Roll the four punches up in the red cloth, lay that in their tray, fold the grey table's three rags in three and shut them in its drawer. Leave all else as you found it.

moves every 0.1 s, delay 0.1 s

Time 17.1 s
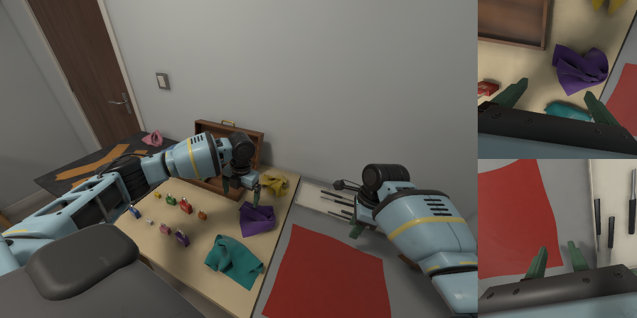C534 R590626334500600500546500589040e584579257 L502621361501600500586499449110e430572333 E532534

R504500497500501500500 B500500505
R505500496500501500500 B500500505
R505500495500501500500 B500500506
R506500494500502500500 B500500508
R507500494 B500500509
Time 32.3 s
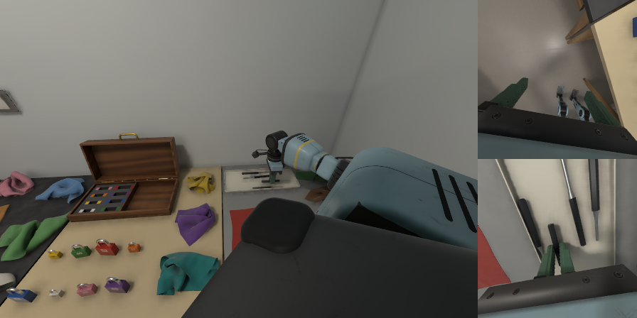C534 R538640409500600500493500600011e578581343 L367621239501600501558499582110e390572165 E446534

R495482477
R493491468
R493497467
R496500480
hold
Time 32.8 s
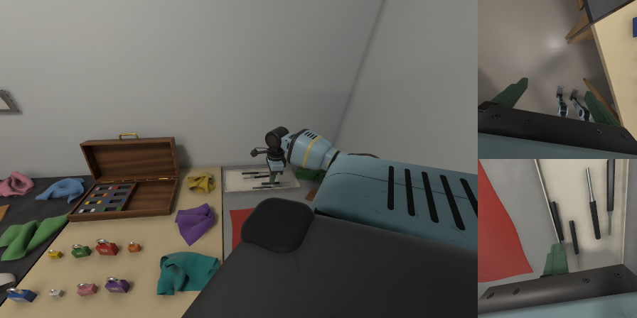C534 R535632396500600501493499600000e587578339 L367621240501600501558499582110e390572165 E446534

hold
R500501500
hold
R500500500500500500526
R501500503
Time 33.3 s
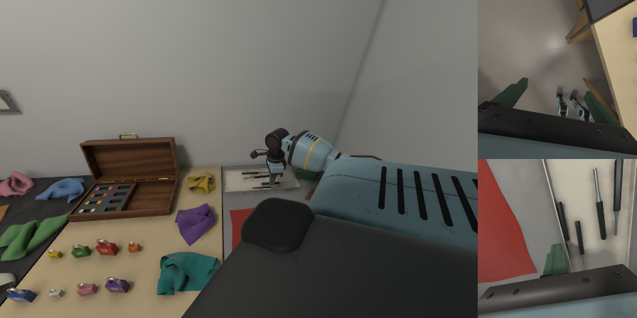C534 R535632395500600500493500600000e588578338 L367621240501600501558499582110e390572165 E446534

R502501507
R503504515500499500500
R505506522
R506508525500499500500
R505511524500499500500
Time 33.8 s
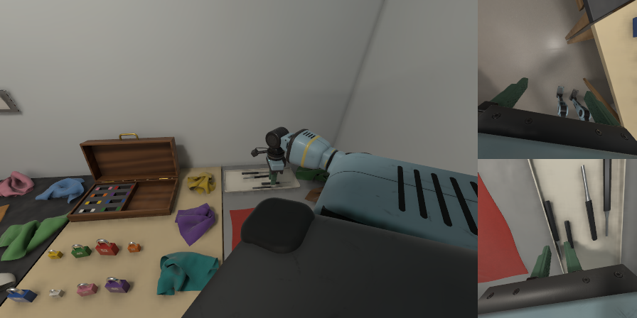C534 R537634402500600500492500600026e585577341 L367621240500600501558499582110e390572165 E446534

R503516517
R502519510
R501516504
R500510501
R500504500
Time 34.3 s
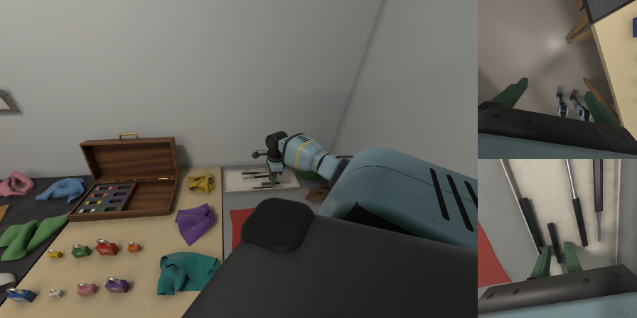C534 R538642408500600500491500600026e578581343 L367621240500600501558499582110e390572165 E446534

hold
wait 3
R500501500
R500502500
R500503500
R500503500
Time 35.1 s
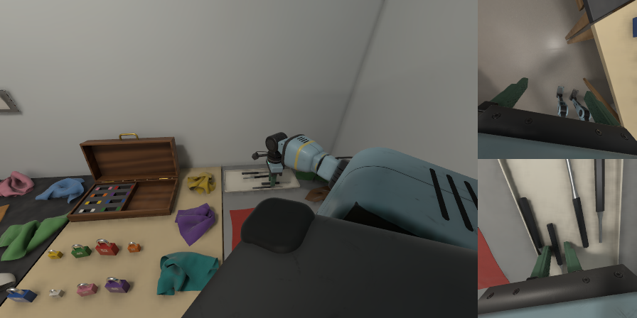C534 R538643408500600500492500600026e578582343 L367621240501600501558499582110e390572165 E446534

R500504500
hold
R500502500
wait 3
R500502500500500500496
hold
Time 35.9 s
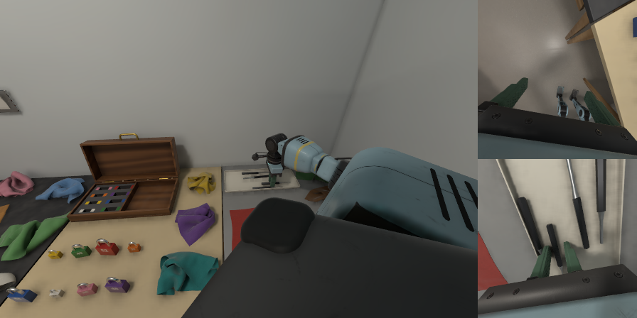C534 R538644409500600500492500600026e578582343 L367621240501600501558499582110e390572165 E446534

R500502500500500500496
R500502500500500500496
hold
R500502499499500500496
hold
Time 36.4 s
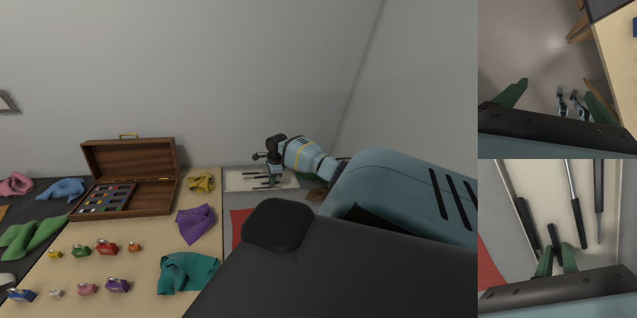C534 R538644409500600501492499600018e578582342 L367621240501600501558499582110e390572165 E446534

R500502500500500500496
hold
R500502500500500500497
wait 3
R500502499499500500497
hold
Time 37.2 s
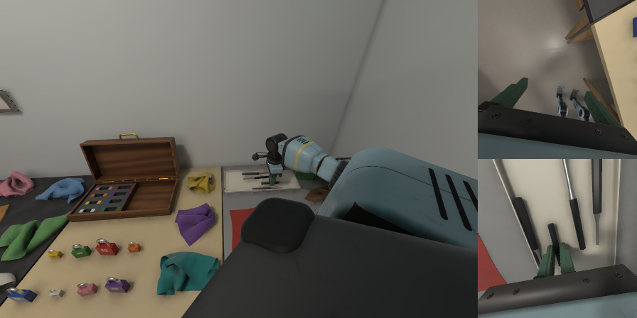C534 R538644409500600501492499600011e578582342 L367621240501600501558499582110e390572165 E446534

hold
R500501499
R500500499
R500496499
R500492498
R499488496499499499500
R498486493
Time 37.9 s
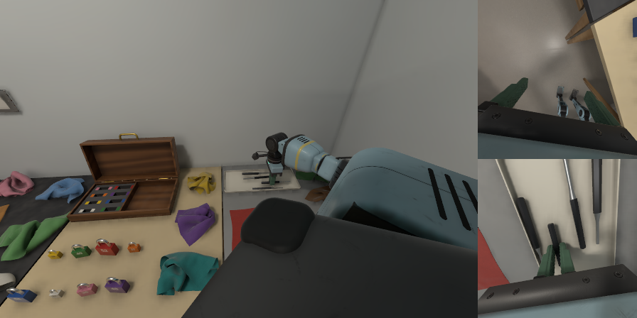C534 R538642408500600500492500600011e579581342 L367621239501600501558499582110e390572165 E446534

R497485489500500500500
R496486483
R495490475
R494494469
R492498464
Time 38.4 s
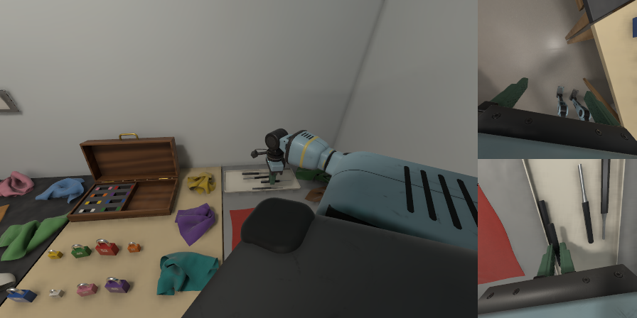C534 R536635400500600500491500600011e585577341 L367621240500600501558499582110e390572165 E446534

R491499462499501500500
R491500461
R491501460
R492501461
R492501462500501500500
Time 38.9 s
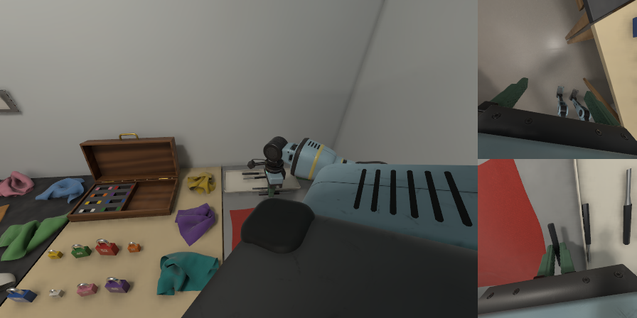C534 R531635380500600499492501600011e593580333 L367621240501600501558499582110e390572165 E446534

R492501462
R492502464
R493506469
R495509475
R496510480
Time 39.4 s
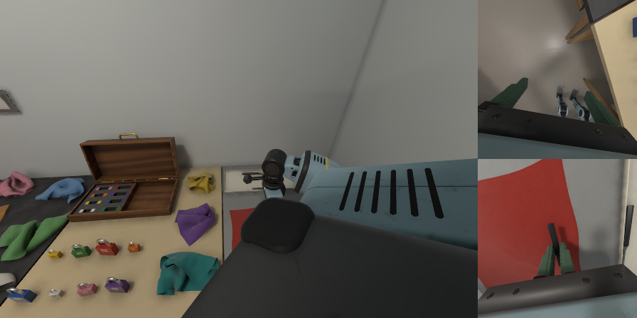C534 R527636361500600500493500600011e597585327 L367621240501600501558499582110e390572165 E446534

R497510484
R498507490
R499504494
hold
hold
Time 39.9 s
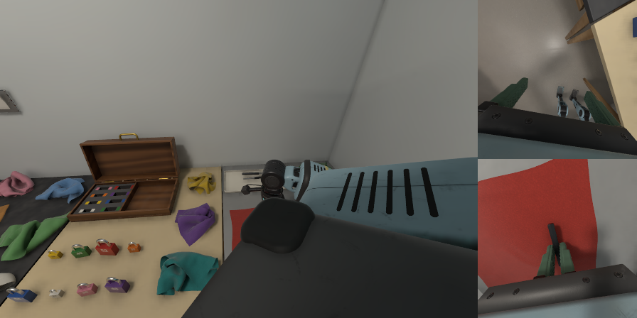C534 R526640353500600500493500600011e598588325 L367621240500600501558499582110e390572165 E446534

hold
R500501500
R500502500
R500503500
R500503500
R499503500
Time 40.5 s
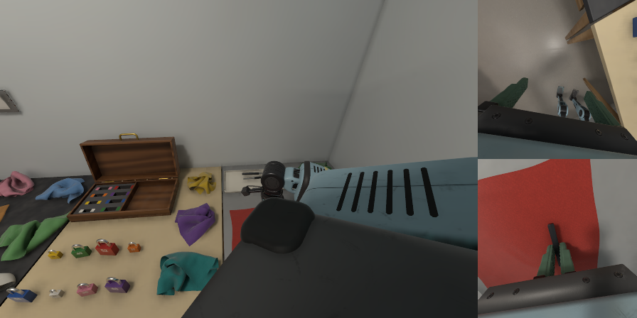C534 R526641353500600499493501600011e598588324 L367621240501600501558499582110e390572165 E446534

R499503500
R500503500
R500504500
R500504500
R500503500
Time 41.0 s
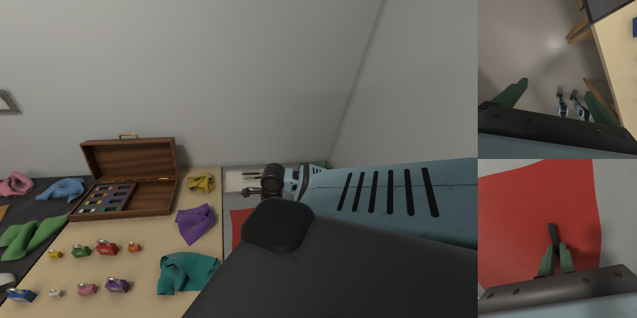C534 R526643353500600499493501600011e597588324 L367621240501600501558499582110e390572165 E446534

R500503500
R500503500
R500503500
R500500500
hold
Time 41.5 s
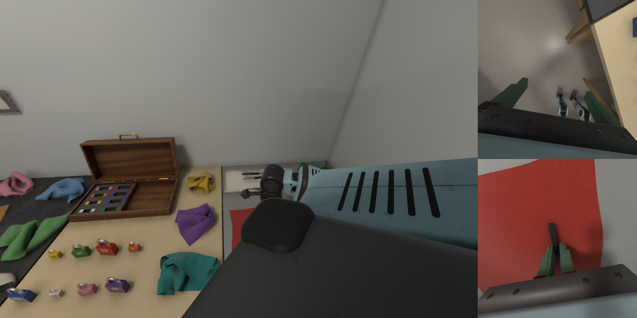C534 R526644353500600500493500600011e597589324 L367621240500600501558499582110e390572165 E446534

hold
hold
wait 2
R501499500
hold
hold
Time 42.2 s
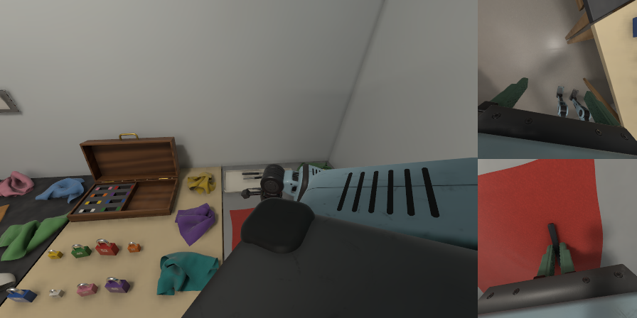C534 R526644353500600499493501600011e597588324 L367621240501600501558499582110e390572165 E446534

hold
R499500500500500500513
hold
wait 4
R500497500
R500494501
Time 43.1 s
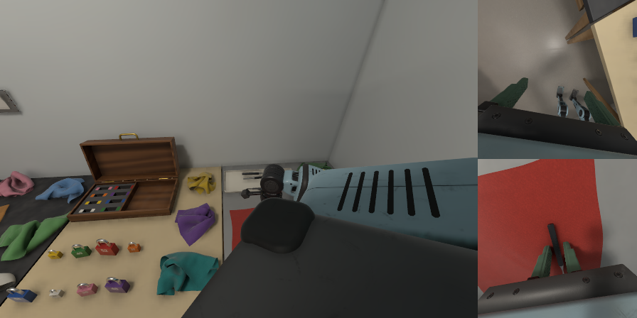C534 R526644353500600499493501600024e597589324 L367621240501600501558499582110e390572165 E446534

R500487502
R500482504
R500482514
R501486525
R501492536501499500500
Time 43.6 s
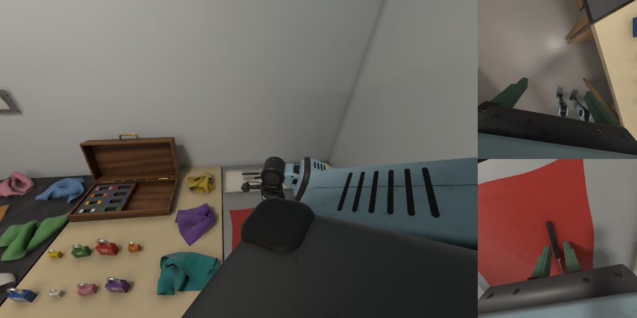C534 R526637356500600499493501600024e597586326 L367621240500600501558499582110e390572165 E446534

R502497543500498500500
R502499547500497500500
R502499548
R502499548501498500500
R501499548501498500500
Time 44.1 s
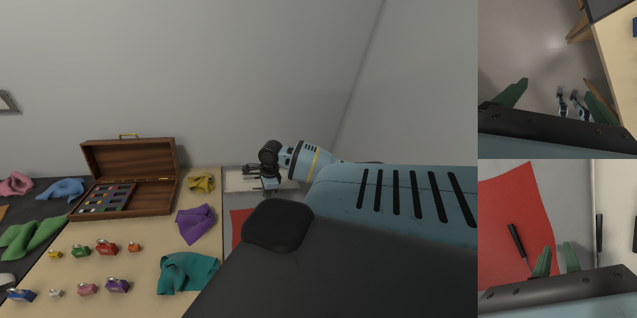C534 R527635378500600499490501599024e591579336 L367621240500600501558499582110e390572165 E446534

R501498548500497500500
R501499548
R501500547501498500500
R501501545501498500500
R501503539501498500500
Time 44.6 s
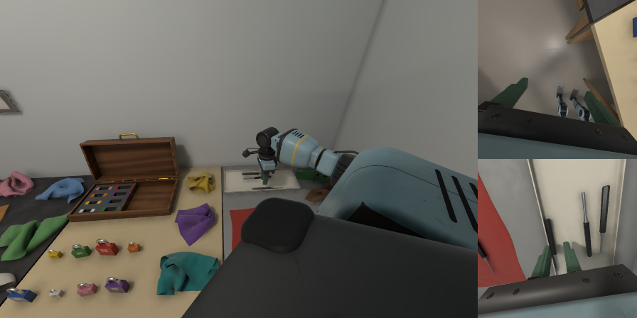C534 R528634404500600499486501599024e577578345 L367621240500600501558499582110e390572165 E446534

R500508533501498500500
R499513522
R499515512
R500513506
R499508503
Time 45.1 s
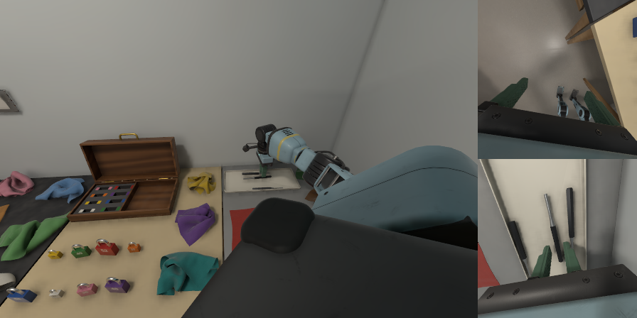C534 R528639419500600500483500599024e561581349 L367621240500600501558499582110e390572165 E446534

hold
hold
hold
hold
R501501499
R501502497
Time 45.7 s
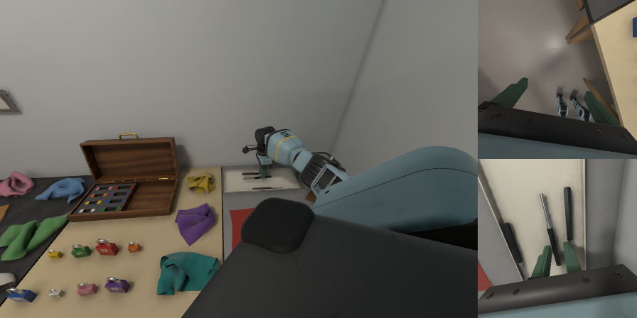C534 R528641420500600500483500599024e559581349 L367621240501600501558499582110e390572165 E446534

R500503496500501500500
R500503497
R500504498
R500503500
R500502500
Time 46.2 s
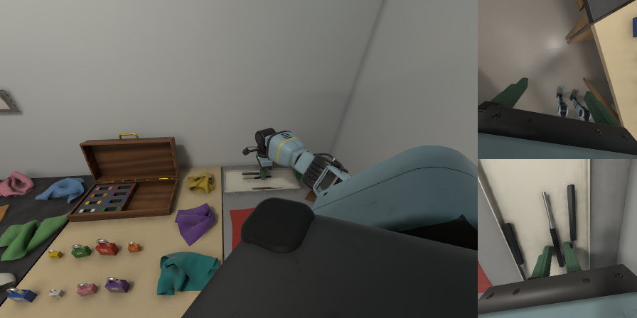C534 R528642419500600500484500599024e561582349 L367621240501600501558499582110e390572165 E446534

hold
hold
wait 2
R500501500
R500502500
R500503500
